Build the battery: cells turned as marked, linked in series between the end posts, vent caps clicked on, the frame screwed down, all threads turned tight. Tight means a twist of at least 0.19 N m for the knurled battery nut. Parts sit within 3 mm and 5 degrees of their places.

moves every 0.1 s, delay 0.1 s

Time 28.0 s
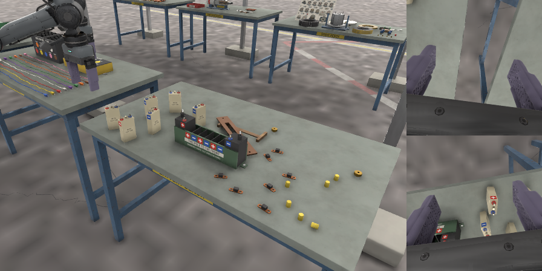C531 R402589479500600500421500562094e395478417 L368594576500600500421500562094e289569543

hold
B499498502
B497494509
B494489518
B491483528
B488478536
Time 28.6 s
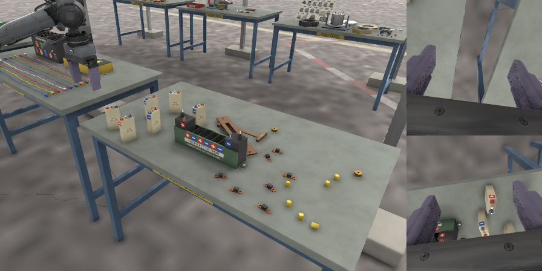C531 R404589481500600500418500558094e399478419 L365594576500600500418500557094e288569540

B486472544
B484467551
B482463558
B480460564
B479456570
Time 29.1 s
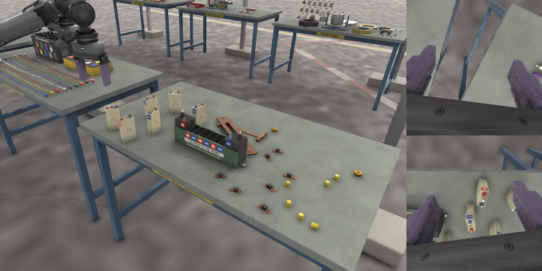C531 R409589490500600500408500540094e417478428 L351594575500600500408500540094e283569524

B478453574
B477451577
B476449579
B476448580
B476449580
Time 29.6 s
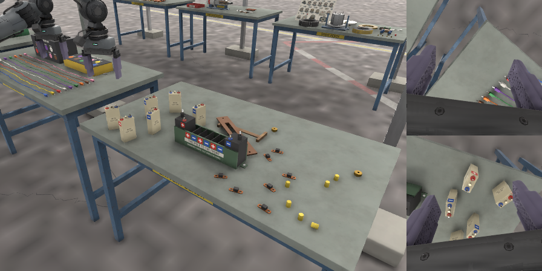C531 R412589504500600500401500511094e438478448 L332594569500600500401500511094e282569500

B476449580
B477451578
B478452575
B479455570
B480458566
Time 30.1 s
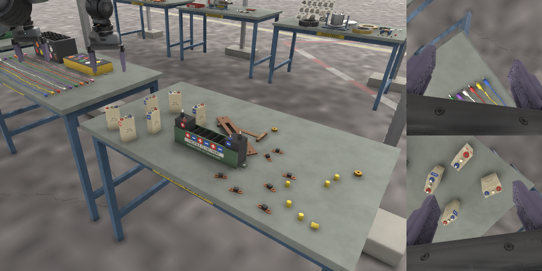C531 R412589519500600500402500482094e453478472 L316594558500600500402500482094e288569477

B481462560
B483466554
B485471547
B488476539
B490481530
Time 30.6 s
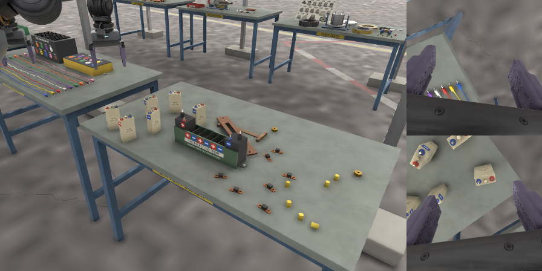C531 R409589528500600500407500463094e458478491 L308594548500600500407500463094e296569463

B493487522
B497493513
hold
hold
hold
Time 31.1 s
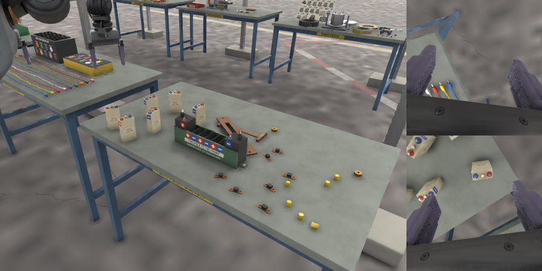C531 R407589531500600500409500459094e458478495 L305594546500600500409500459094e297569461

hold
hold
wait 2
R499500502500500501500
R498499504500501502500
R498498507501501503500
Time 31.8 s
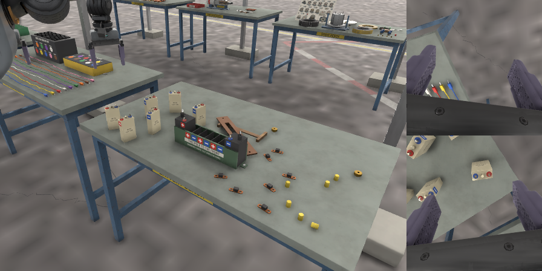C531 R407589531499600500409499459094e459479495 L306594546500600500409500459094e297569461

R497497510501501504500
R496496512501502505500
R496495514501502507500e511512496
R496495517502502508500e514515495
R496494519502502509500e513515495
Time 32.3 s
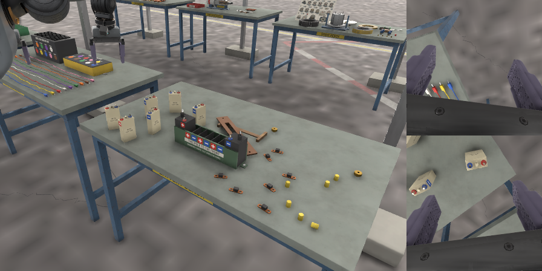C531 R405587537489599502408490462094e464484493 L306594546500600500409500459094e297569461

R496493522502503510500e514516494
R497492524503503511500e514519494
R497490525503503512500e515521493
R498489527504503513500e514523493
R500489530504504514500e515528493
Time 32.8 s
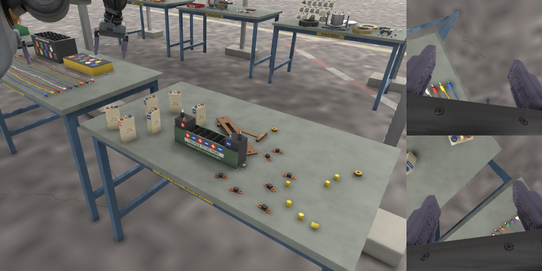C531 R403582550469595508410473466094e472494490 L306594546500600500409500459094e297569461

R502488531505504515500
R504488531505504516500
R506488532506504516500
R509490532506505517500
R511491532507505518500
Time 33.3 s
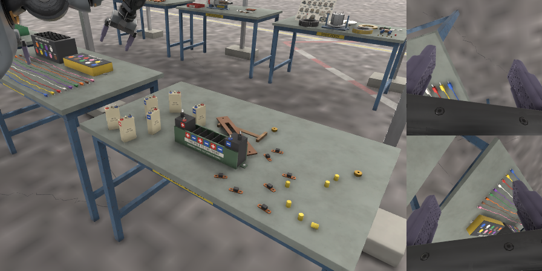C531 R405576567444580519419451469094e478511486 L306594546500600500409500459094e297569461

R513493532507505519500
R515496531507505519500
R516499530508506519500
R516503529509507519500e495545496
R516508527509507519500e490547498
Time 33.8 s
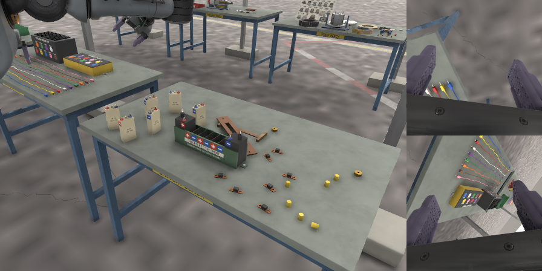C531 R413573584422552535438429468094e478535483 L306594546500600500409500459094e297569461

R515512526509507520500e485548500
R512514525510508520500e481548501
R508513524513508520500e476547502
R505505526518509520500e471544504
R504491530525512520500e466542506
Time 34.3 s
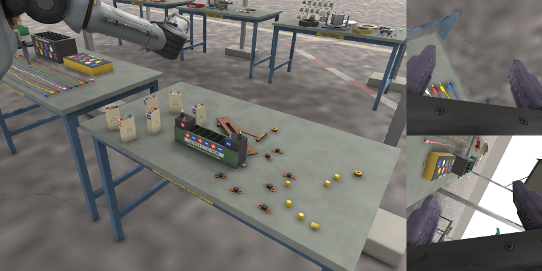C531 R420579598416511553463417458094e466561485 L306594546500600500409500459094e297569461

R508470532535517519500
R517448529546523517500
R528434520551530514500
R535432506551535511500
R539438490548539508500
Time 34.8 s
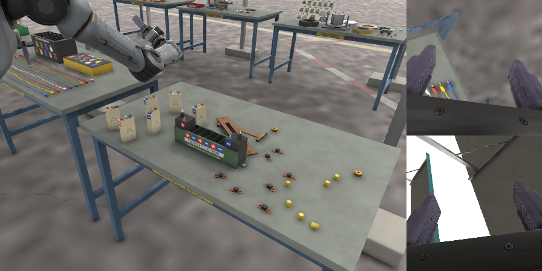C531 R427560612443447562462450422094e449575490 L305594546500600500409500459094e297569461

R539447478543544507500
R536458469539548507500
R531468462535552507500
R528477458531558510500e456496521
R529485457526562515500e451488527
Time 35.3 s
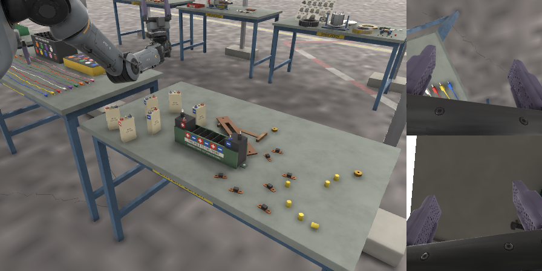C531 R448533597497402522405496470094e422579500 L306594546500600500409500459094e297569461

R530492464517558521500
R533499474510546527500
R536504481507533529500
R537509486505524530500e477473520
R538513488504519530500
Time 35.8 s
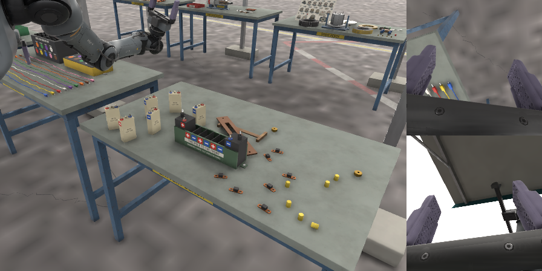C531 R464532583543411484425455548094e403567513 L305594546500600500409500459094e297569461

R539517488503516532500
R543518489502513534500
R548520487503511535500
R551525485505509536500
R550530483507506537500
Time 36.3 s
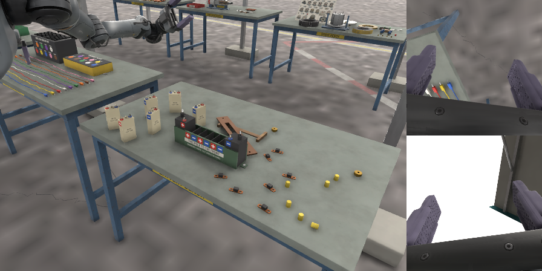C531 R487543576580452464480422559094e400549522 L305594546500600500409500459094e297569461

R544537483509504537500
R534543483511503537500e513462510
R523546486513502536500e516464507
R511548490515502535500e516466505
R498548495516502534500
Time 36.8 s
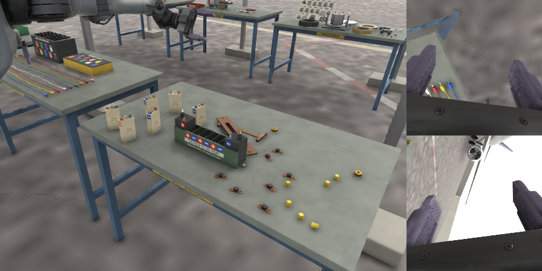C531 R506565568587521456541419542094e407530527 L306594546500600500409500459094e297569461

R487545500516502533500
R478541505516502531500
R472535509516502529500e516475499
R467528512515501527500e515479498
R465522514514501526500e514479498
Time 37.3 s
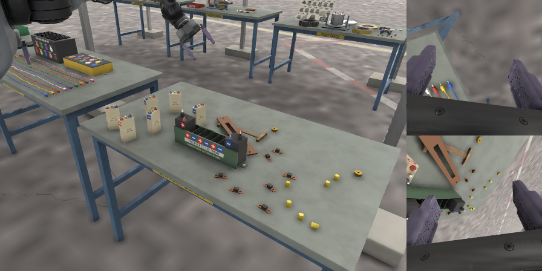C531 R496588570556576469583447519094e415515527 L306594546500600500409500459094e297569461

R463516516514502524500e512480497
R465510516512502521500
R466505516511501519500
R469503515510501517500
R472500513509501514500
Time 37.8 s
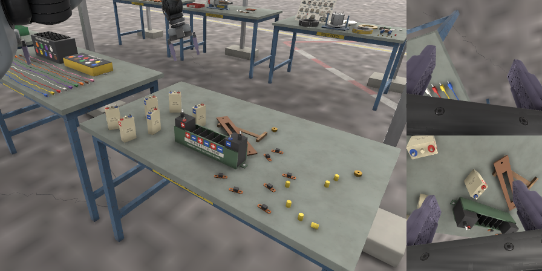C531 R476594578520597489598481508094e420506525 L306594546500600500409500459094e297569461

R477498511507501512500
R482498509505501510500
R487498506504501507500
R491498504503500504500
hold
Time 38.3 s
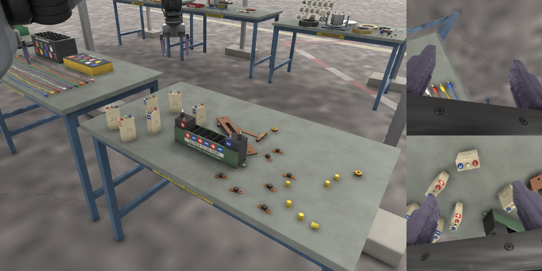C531 R466593583501600499600499506094e422502524 L306594546500600500409500459094e297569461

hold
R500500500
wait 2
R500502500 L500502500
R500506500e501509500 L500506500e500506500
R500513500e501516500 L500513500e500514500
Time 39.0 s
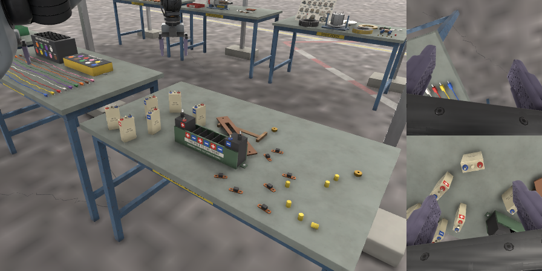C531 R465594584500600500600500506094e422504524 L306595546500600500409500459094e297570461

R501519499e501521500 L500519499e500520500
R501524499e501523500 L500523500e500522499
R500527500e501525500 L500526500e500523499
R500525500e501524500 L500525500e500523499
R500522500e501522500 L500522500e500522500
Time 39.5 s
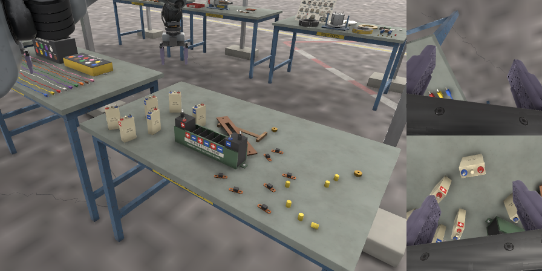C531 R465606584500600500600500506094e423516525 L306607546500600500409500459094e297582460

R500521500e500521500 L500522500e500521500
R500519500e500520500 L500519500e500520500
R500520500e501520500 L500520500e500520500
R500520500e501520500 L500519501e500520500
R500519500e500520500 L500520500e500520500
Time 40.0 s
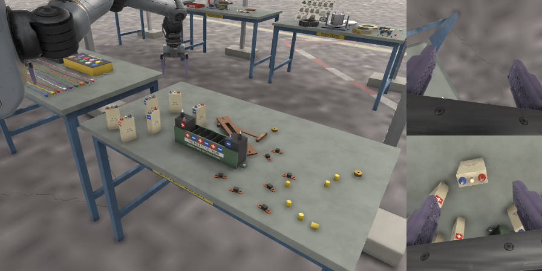C531 R465618584500600500600500506094e423528525 L306618546500600500409500459094e298594460

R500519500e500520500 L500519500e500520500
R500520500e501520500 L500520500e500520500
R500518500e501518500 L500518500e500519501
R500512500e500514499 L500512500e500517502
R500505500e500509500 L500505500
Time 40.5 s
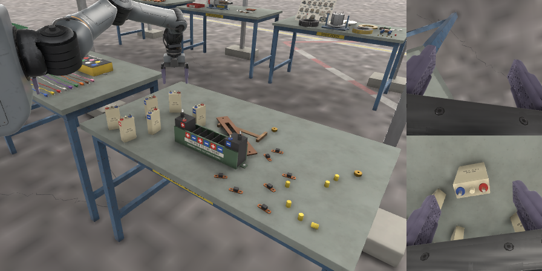C531 R465628584500600500600500506094e423538524 L306629545500600500409500459094e297604461

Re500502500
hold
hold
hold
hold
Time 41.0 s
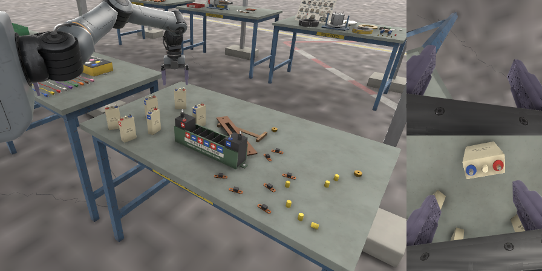C531 R465628584500600500600500506094e422538524 L306629546500600500409500459094e298605461

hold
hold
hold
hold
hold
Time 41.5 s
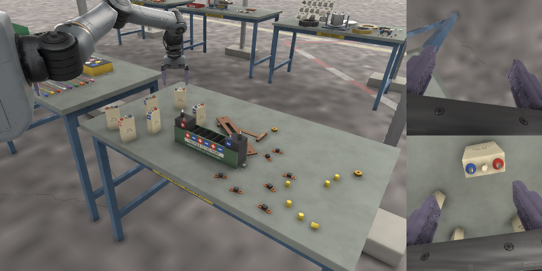C531 R465628584500600500600500506094e422538524 L306629546500600500409500459094e297605461

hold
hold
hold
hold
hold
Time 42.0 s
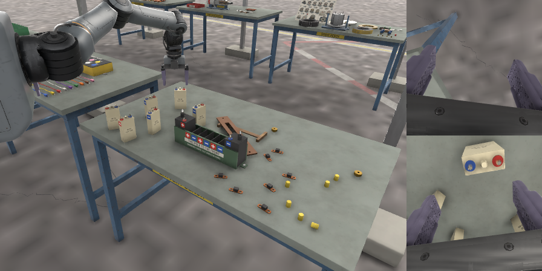C531 R465628584500600500600500506094e422538524 L306629546500600500409500459094e297605461

hold
R502496504500500501482
R504494508
R508502513500501500500
R508512517
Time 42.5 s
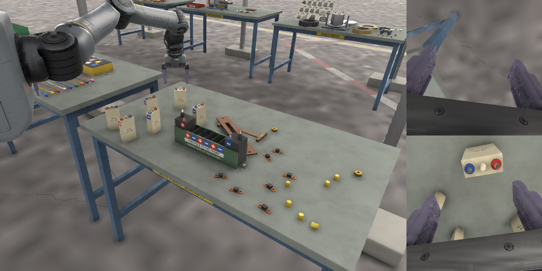C531 R466627586500600500600500506090e429541523 L306629546500600500409500459094e297605461

R508513514
R506508510
R504503506
hold
hold
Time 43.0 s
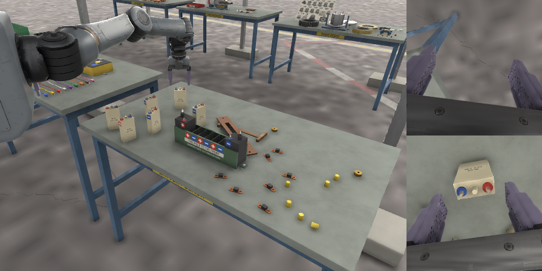C531 R470631592500600500600500505076e439549521 L306629546500600500409500459094e297605461

hold
R499509500500501500500
R499518500
R499522500
R500522500
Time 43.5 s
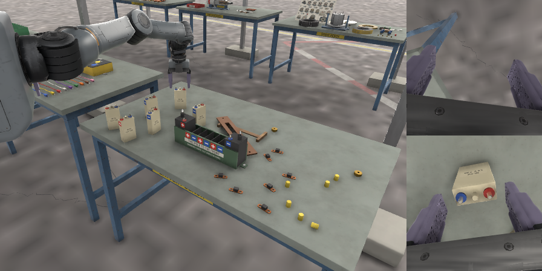C531 R469638592500600500600500504076e439553521 L305629546500600500409500459094e297605461

R501520501
R500515501
R500508500
hold
hold
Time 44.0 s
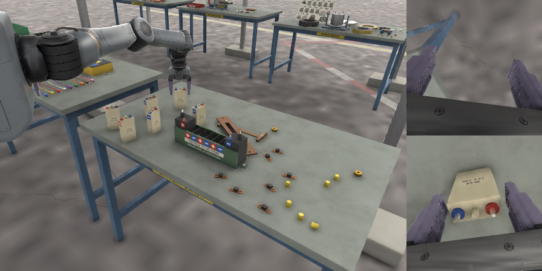C531 R470644592500600500600500504076e439557521 L306629546500600500409500459094e297605461

R500500501501500500460
R500500500501500500460
R500500500500500500460
hold
R500501500500500500460
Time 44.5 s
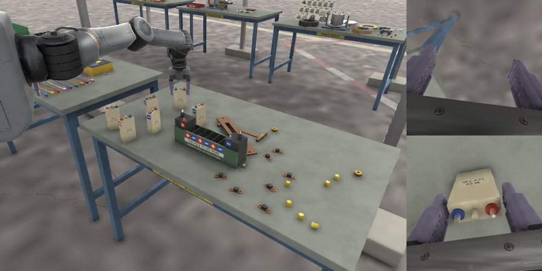C531 R470644592500600500600500504058e439557521 L306629546500600500409500459094e297605461

R500500500500500500460
R500500500500500500490
R500500500500500500490
R500500500500500500490
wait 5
R501489497
R503477493500499500500
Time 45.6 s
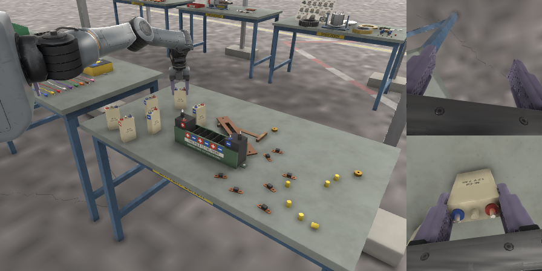C531 R470643591500600500600500504058e439556521 L305629545500600500409500459094e297605461

R509468484500496500500
R516463473499494500500
R520461467499492500500e480461502
R520461465500489500500e483462499
R520462464500488500500e488464496
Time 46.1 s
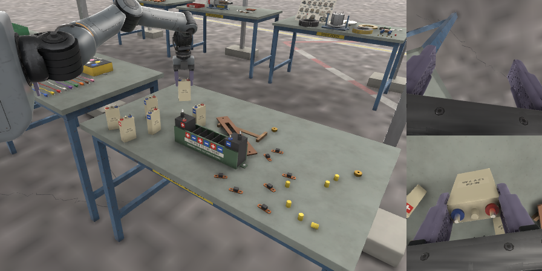C531 R478624577500600501599500517058e429536522 L305629545500600500409500459094e297605461

R520465464500488500500e493467493
R521470461499487500500e497470491
R523475458499487500500e500472489
R525481456499487500500e503480491
R526487454500487500500e505486492
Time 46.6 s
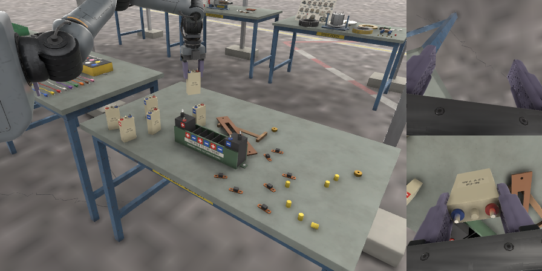C531 R490609555499600501592500540058e428521518 L306629545500600500409500459094e297605461

R526493453500488500500e508489492
R525497453499488500500e511493493
R526498453499487500500e514493491
R526498454500487500500e517495491
R527498453500488500500e519500492
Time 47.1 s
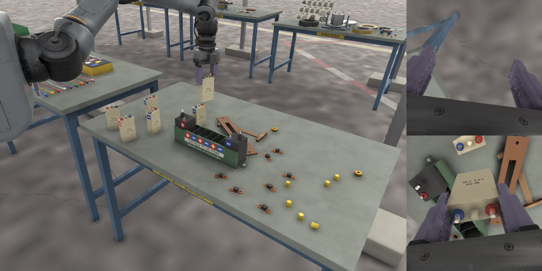C531 R504607529499600501580500561058e434517513 L305629545500600500409500459094e297605461

R527498453500488500500e521496488
R526499453500487500500e523497486
R526498453500488500500e523500487
R525498456500491500500e524498484
R523498460500493500500e523497483
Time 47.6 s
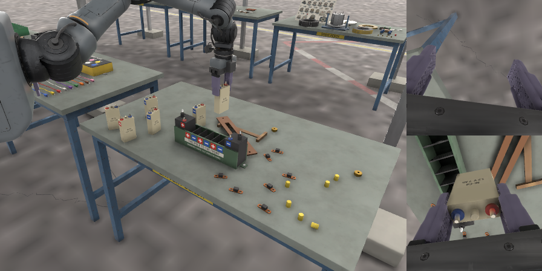C531 R518606504499600501565500576058e447516506 L305629545500600500409500459094e297605461

R518499468e517500487
R512499479499499499500e511501492
R506499490
R502498498500500500500
hold
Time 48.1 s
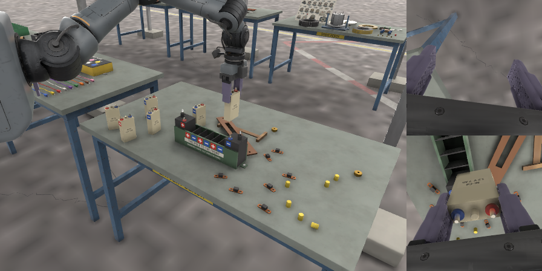C531 R524606494499600500562500578058e453516502 L305629546500600500409500459094e297605461

hold
R495506491
R490514482
R488522478
R489527479499500500500
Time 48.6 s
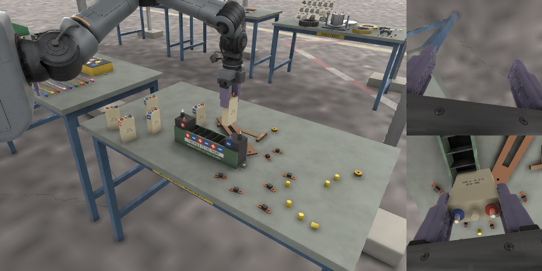C531 R521612487499600501562500578058e452518504 L305629545500600500409500459094e297605461

R494529486
R499527495
R501520499
R501512500
R501508500
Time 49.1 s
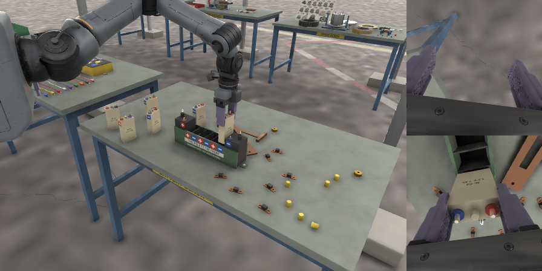C531 R519625484499600500562501578058e455524505 L305629545500600500409500459094e297605461

R501507500
R500504501
hold
hold
hold
R500508500
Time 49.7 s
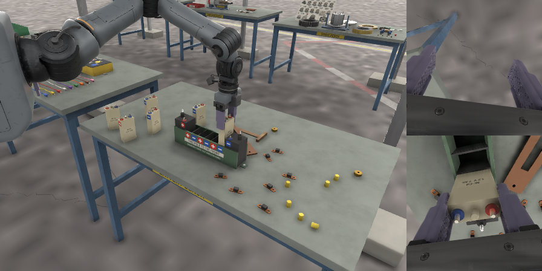C531 R519627484499600500562501578058e456525505 L305629545500600500409500459094e297605461

R500518500
R500525499
R500527500
R500523500
R500516500
